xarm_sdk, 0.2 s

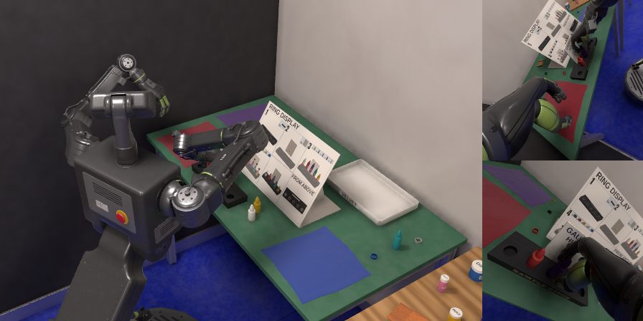R 459 27 77, 15 -4 -99, 91 -37 15, 32, tips 15 23 124, 24 70 126, 7 69 125, -10 40 65, -22 40 59. L 485 341 207, -2 0 -100, -39 92 0, 36, tips 14 -22 124, 21 -72 125, 4 -73 125, -10 -38 59, -21 -38 54. Base. Camera -847 -1016 1347, 66 47 -59, 58 -81 1
right.set_servo_cartesian([458.6, 26.8, 77.5, 171.2, -1.1, 67.9])
right.set_gripper_position(284)
right.move_thumb(15.0, 22.6, 124.4)
right.move_index(23.7, 70.1, 126.0)
right.move_middle(6.7, 69.1, 125.1)
right.move_ring(-9.8, 40.4, 65.0)
right.move_little(-21.7, 39.6, 58.6)
left.set_servo_cartesian([484.6, 340.7, 207.1, 179.8, -0.9, -156.9])
left.set_gripper_position(318)
left.move_thumb(14.0, -21.6, 123.9)
left.move_index(21.1, -72.4, 125.2)
left.move_middle(4.1, -72.8, 125.0)
left.move_ring(-9.5, -37.6, 59.3)
left.move_little(-21.0, -37.7, 54.5)
base.move(0.0, 0.0, 0.0)

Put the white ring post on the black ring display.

right.set_servo_cartesian([458.7, 26.9, 77.6, 171.2, -1.1, 67.9])
right.set_gripper_position(276)
right.move_thumb(14.9, 23.1, 123.6)
right.move_index(23.7, 69.4, 125.3)
right.move_middle(6.7, 69.6, 125.2)
right.move_ring(-9.8, 40.4, 65.1)
right.move_little(-20.8, 38.6, 59.3)
left.set_gripper_position(314)
left.move_thumb(14.0, -21.0, 123.7)
left.move_index(20.7, -72.0, 125.1)
left.move_ring(-9.7, -37.9, 59.0)
left.move_little(-20.5, -37.6, 54.6)
base.move(0.0, 0.1, 0.0)
